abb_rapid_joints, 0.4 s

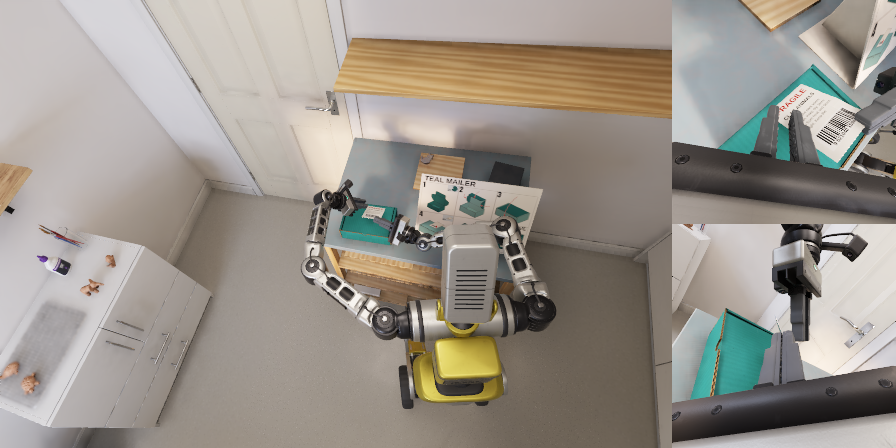R joints 83 2 -112 85 -43 -38 -100, 497 225 140, 55 84 4, 49 -37 79, 0. L joints 91 53 -92 64 -48 69 -69, 580 274 137, 23 -67 -71, -95 -32 0, 13. Torso joints 332. Base. Camera -245 181 1506, 47 13 -87, -3 -99 -17
T_ROB_R: MoveAbsJ [82.9,1.8,-111.5,85.3,-42.9,-37.7,-99.8], vmax, fine, tool0;
T_ROB_R: g_MoveTo 0.0;
T_ROB_L: MoveAbsJ [90.8,52.8,-91.7,63.6,-47.8,69.0,-68.5], vmax, fine, tool0;
T_ROB_L: g_MoveTo 13.1;
Set_torso [332.2];
Set_base [0.0,0.0,0.0];

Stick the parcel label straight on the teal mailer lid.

T_ROB_R: MoveAbsJ [79.2,0.5,-112.7,84.5,-45.6,-40.0,-100.0], vmax, fine, tool0;
T_ROB_R: g_MoveTo 1.3;
T_ROB_L: MoveAbsJ [88.2,53.2,-92.4,71.7,-50.0,61.3,-64.3], vmax, fine, tool0;
